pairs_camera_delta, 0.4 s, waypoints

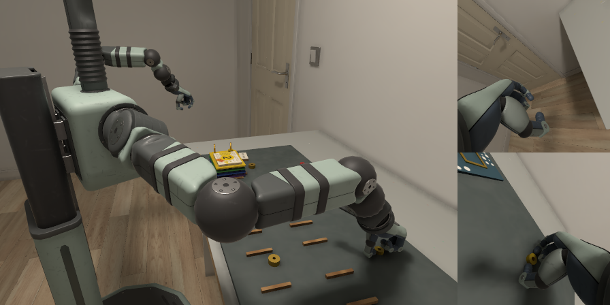R 332 221 639, 2 92 40, 92 -18 35, 14, tips 14 20 90, 14 58 92, 5 37 62, -8 34 55. L -199 -196 1330, 2 92 39, -68 30 -67, 17, tips 14 -19 90, 14 -60 91, 6 -36 63, -8 -34 56. Base. Camera 469, -2 -92 -39

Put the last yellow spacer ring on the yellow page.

R: position x=+1 y=+2 z=+0 rotation rx=+0.0 ry=+0.0 rz=-0.1 grip=-7 thumb thumb_x=+1 thumb_y=+3 thumb_z=+0 index index_x=+1 index_y=-7 index_z=+0 middle middle_x=+0 middle_y=-1 middle_z=+1 ring ring_x=+0 ring_y=+0 ring_z=+0 | L: position x=+0 y=+0 z=+0 rotation rx=-0.1 ry=+0.0 rz=-0.1 grip=+1 thumb thumb_x=+0 thumb_y=+0 thumb_z=+0 index index_x=+0 index_y=+0 index_z=+0 middle middle_x=+0 middle_y=+0 middle_z=+0 ring ring_x=+0 ring_y=+0 ring_z=+0 | base forward=+0 left=+0 turn_left=+0.0
